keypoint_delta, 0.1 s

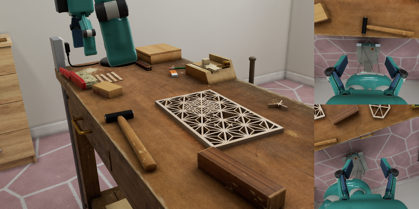R -44 67 327, 13 99 -3, 19 -6 -98, 74. L -175 151 729, 0 100 0, 44 0 -90, 96. Camera 1209, -2 37 93, 100 6 0

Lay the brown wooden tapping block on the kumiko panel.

R508516528531498497504496493 L500500500
